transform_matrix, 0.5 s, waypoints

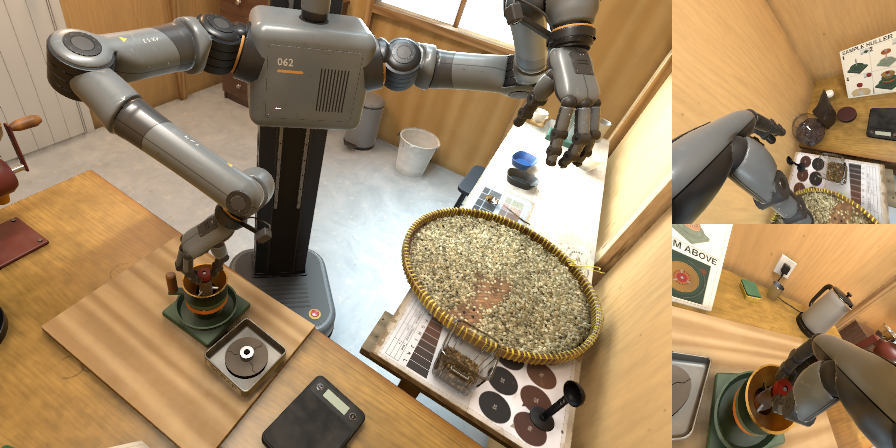R 454 -241 889, 0 1 -100, 23 -97 -1, 18, tips 16 30 123, 25 64 124, 6 66 124, -13 41 58. L 524 306 1281, 0 0 -100, -100 0 0, 96, tips 17 13 122, 29 -106 123, 6 -107 125, -18 -107 121. Base. Camera 1018 -179 1557, -71 25 -66, 19 97 16
right matrix: 0.974 0.226 0.003 0.454 0.226 -0.974 0.011 -0.241 0.005 -0.010 -1.000 0.889; gripper: 0.018; thumb: 0.016 0.030 0.123; index: 0.025 0.064 0.124; middle: 0.006 0.066 0.124; ring: -0.013 0.041 0.058
left matrix: -0.001 -1.000 0.000 0.524 -1.000 0.001 0.000 0.306 0.000 0.000 -1.000 1.281; gripper: 0.096; thumb: 0.017 0.013 0.122; index: 0.029 -0.106 0.123; middle: 0.006 -0.107 0.125; ring: -0.018 -0.107 0.121
base: 0.000 0.000 0.000

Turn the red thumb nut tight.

right matrix: 0.599 -0.801 0.003 0.454 -0.801 -0.599 0.007 -0.245 -0.004 -0.006 -1.000 0.889; gripper: 0.003; thumb: 0.021 0.058 0.112; index: 0.024 0.049 0.119; middle: 0.006 0.051 0.118; ring: -0.013 0.043 0.056
left matrix: -0.001 -1.000 0.000 0.524 -1.000 0.001 -0.001 0.306 0.001 0.000 -1.000 1.281
